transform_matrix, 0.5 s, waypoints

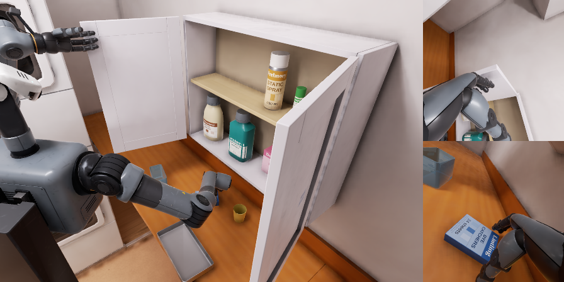R 523 -475 910, -1 8 -100, 98 18 0, 96, tips 17 -13 122, 29 102 125, 6 107 125, -13 40 67. L 422 -33 1732, 28 -95 15, -91 -21 36, 96, tips 17 13 122, 29 -106 124, 6 -107 125, -18 -107 121. Camera -439 -582 1910, 82 11 -56, 13 -99 0
right matrix: -0.179 0.984 -0.009 0.523 0.981 0.179 0.077 -0.475 0.077 0.004 -0.997 0.910; gripper: 0.096; thumb: 0.017 -0.013 0.122; index: 0.029 0.102 0.125; middle: 0.006 0.107 0.125; ring: -0.013 0.040 0.067
left matrix: 0.313 -0.907 0.282 0.422 0.242 -0.212 -0.947 -0.033 0.919 0.364 0.153 1.732; gripper: 0.096; thumb: 0.017 0.013 0.122; index: 0.029 -0.106 0.124; middle: 0.006 -0.107 0.125; ring: -0.018 -0.107 0.121

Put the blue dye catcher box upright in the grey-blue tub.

right matrix: -0.171 0.985 -0.012 0.546 0.982 0.171 0.084 -0.478 0.084 0.003 -0.996 0.866; thumb: 0.017 -0.012 0.122; index: 0.029 0.106 0.123; ring: -0.014 0.040 0.067
left matrix: 0.313 -0.907 0.282 0.423 0.242 -0.211 -0.947 -0.032 0.918 0.365 0.153 1.732
